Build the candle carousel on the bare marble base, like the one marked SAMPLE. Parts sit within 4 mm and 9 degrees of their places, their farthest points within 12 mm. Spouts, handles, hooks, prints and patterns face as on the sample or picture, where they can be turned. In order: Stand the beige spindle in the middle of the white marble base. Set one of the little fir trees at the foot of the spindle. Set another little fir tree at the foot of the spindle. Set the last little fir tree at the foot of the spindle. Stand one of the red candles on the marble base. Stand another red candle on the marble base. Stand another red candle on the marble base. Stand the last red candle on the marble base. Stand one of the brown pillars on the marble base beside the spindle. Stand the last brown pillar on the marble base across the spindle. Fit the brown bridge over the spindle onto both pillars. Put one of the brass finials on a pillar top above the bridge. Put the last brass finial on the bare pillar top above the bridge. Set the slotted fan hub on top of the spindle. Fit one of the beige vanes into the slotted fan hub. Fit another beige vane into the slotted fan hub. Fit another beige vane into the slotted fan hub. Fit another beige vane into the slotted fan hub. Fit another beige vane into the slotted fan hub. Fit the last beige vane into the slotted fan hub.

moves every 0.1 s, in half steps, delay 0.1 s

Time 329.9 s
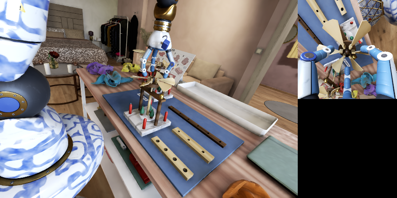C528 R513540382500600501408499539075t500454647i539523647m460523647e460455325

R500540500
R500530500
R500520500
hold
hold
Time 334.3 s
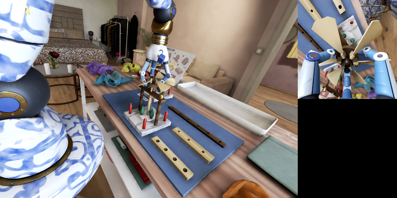C528 R513550382500600501410500543053t500466646i530517646m471516646e463456326

R501500498
R500498500500498500500
R500498500
hold
hold
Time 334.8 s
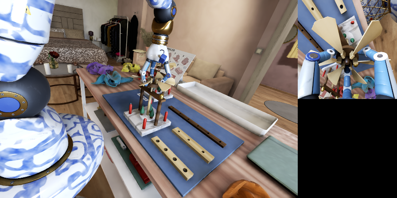C528 R513549382500600501408500540053t500466647i530517646m471516646e463456326

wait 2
R500498500500504500500
R500498500500508500500
R500498500500510500500
R500500500500512500500
R500500500500512500500
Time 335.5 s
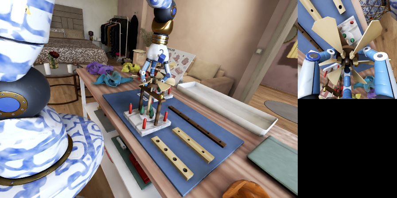C528 R513549382500600501410500544053t500466647i530517646m471516646e463455326

R500500500500510500500
R500498500500510500500
R500498500500510500500
R500498500500510500500
R500500500500512500500
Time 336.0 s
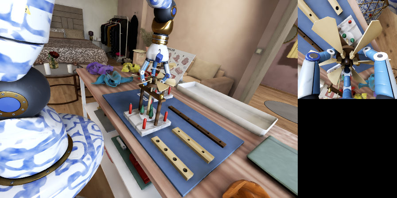C528 R513549382500600501415500553053t500466647i530517646m471516646e462455326

R500500500500512500500
R498500499500510500500
R498502499
R500506500
R500506500500496500500
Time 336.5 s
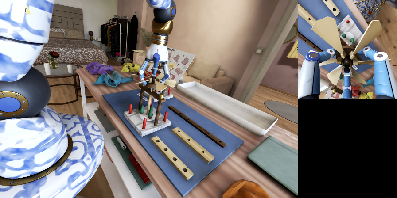C528 R513549382500600501420500560053t500466647i530517646m471516646e462455326

R500504500500492500500
R500504500499490502500
R500504500499488502500
R500504500500488500500i492493498
R500504500500488500500
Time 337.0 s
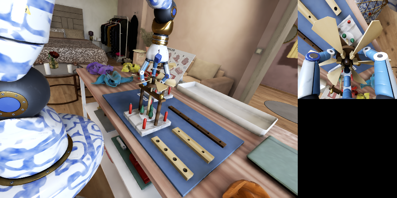C528 R513550382500600501416499555053t500466647i530517646m471516646e463456327

R500504500500488500500
R500504500500488500500
R499504497500490500500
R499504497500490500500
R500504500500488500500
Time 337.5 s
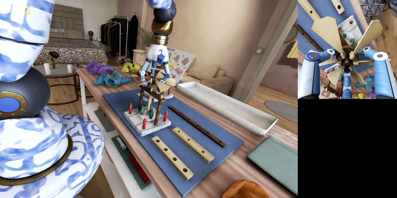C528 R513550382500600501411500546053t500466647i531517646m471516646e463455326

R500504500499488502500
R500500500
R500498500
R500498500
hold
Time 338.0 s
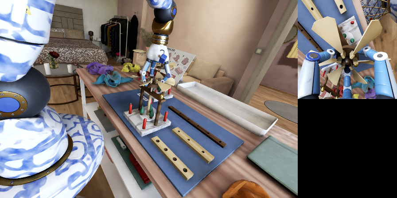C528 R513549382499600501408499540053t500466647i531517646m471517646e463456326

hold
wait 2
R501498498501498498500i490494497m508493497
R501498498500498496500
hold
R502500501499498497500
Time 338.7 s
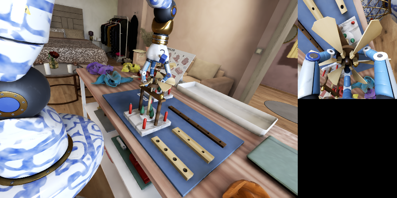C528 R513549382501600501408500539053t500465647i531517646m471516646e462455326

R503500499
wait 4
Rt500504499i495497499m505497499
Rt500501500i500500501m501500500
Rt500499500i501500500m499500500
Rt500498500i501501500m499501500
Rt500498500i502501500m498501500
Rt500497500i502501500m498501500
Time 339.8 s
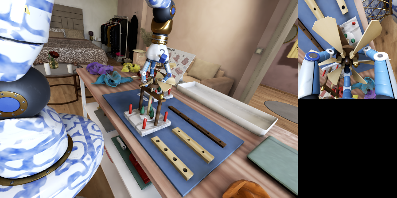C528 R513549382502600500407502538057t500463647i532518647m469517646e462455326

Rt500492500i507504500m492504500
Rt500492500i507504500m492505501
Ri506504500
hold
hold
hold
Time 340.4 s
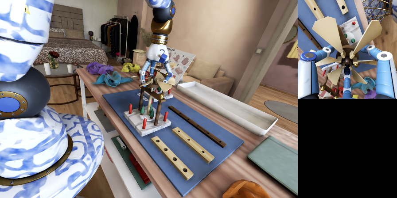C528 R513549382502600500407502538075t500455647i540523647m461522647e462455326

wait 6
R500490500
R500478500
R500462500500506500500
R500448500500514500500
R500438500500524500500
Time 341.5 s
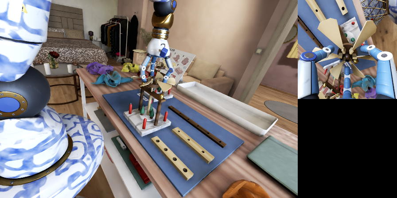C528 R513543382502600500409502541075t500455647i540523647m461522647e461455325

R500432500500534500500
R500428500499538502500
R500426500499538502500
R500424500500538500500
R498426499500538500500
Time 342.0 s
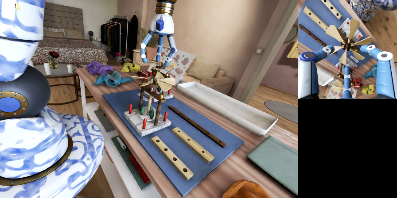C528 R513525382502600500426501567075t500455647i540523647m461522647e457454323

R501434498499534502500
R503448499499526502500
R500464500499518502500
R500478500500512500500
R500490500
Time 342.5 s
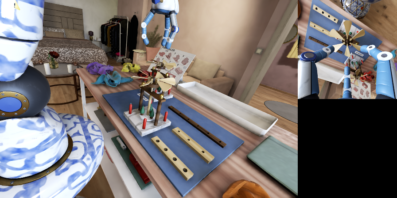C528 R513510382501600500445501583075t500455647i540523647m461522647e457454323

hold
hold
hold
hold
hold
